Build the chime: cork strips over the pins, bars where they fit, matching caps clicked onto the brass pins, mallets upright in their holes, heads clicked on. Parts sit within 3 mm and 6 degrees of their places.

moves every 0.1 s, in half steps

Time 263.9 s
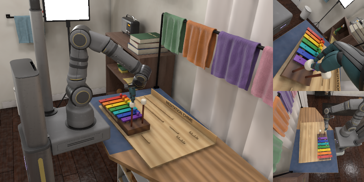C527 R496656537500600500471500596000t513529605i514547606m506536562e440570509

Rt499505500i500495499
Rt499505500i500496499
R502504500t500505500
R503508503500500498500t501505498i501495498m500500499
R503514503t501505498i501494498m500500498
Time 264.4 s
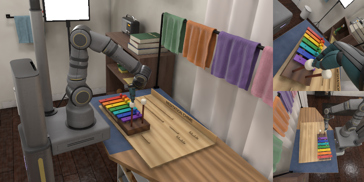C527 R497657537500600500471500596000t513534605i514543605m506536561e441570509

R501516502m500500497
R502518500
R502518500m500500498
R502520499
R502524500m500500499
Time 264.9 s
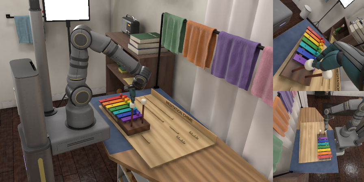C527 R497658537501600500471500596000t512533605i514542605m506536558e441570509

hold
R500524500
hold
R500524498
hold
R502522499
R502508500
R504492501500500502500
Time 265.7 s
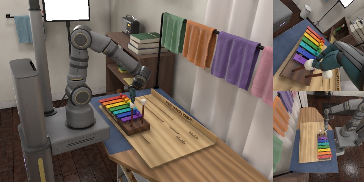C527 R497658537501600500471500596000t512533605i514541605m506536558e441570509

R518488509500506502500
R537486517500514500500
R551492527500520500500m500500499
R558496531502520500500
R558498531502520500500
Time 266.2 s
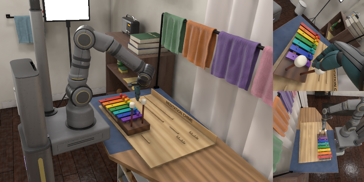C527 R504656541500600500481500598000t513533605i514542605m506536557e445570512

R557498529502520500500
R540504520500516498500
R522510510
R506516501
R500516500
